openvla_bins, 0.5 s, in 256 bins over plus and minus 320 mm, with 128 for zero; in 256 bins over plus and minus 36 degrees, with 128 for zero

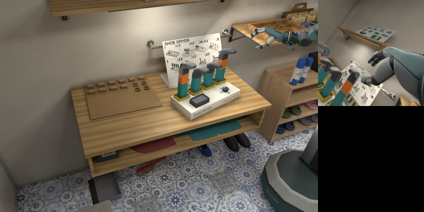R 524 -348 1405, -72 38 58, -55 -82 -16, 48, tips 15 15 124, 24 78 125, 6 79 125. Base. Camera 1751, 1 -78 -62

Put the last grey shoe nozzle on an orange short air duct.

done
